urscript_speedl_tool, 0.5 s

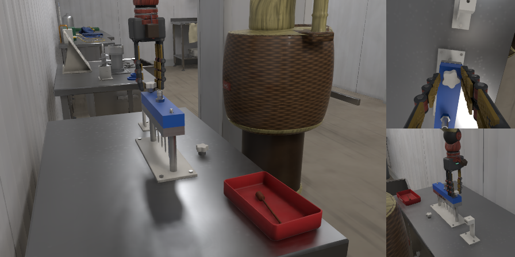R -127 202 1013, 0 100 0, 88 0 47, 41. Camera 389, -1 32 95, 100 2 0

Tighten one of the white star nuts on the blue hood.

speedl(in_tool([0.000, 0.000, 0.001, 0.00, 0.00, -1.86]), a=5)
rq_move(175)
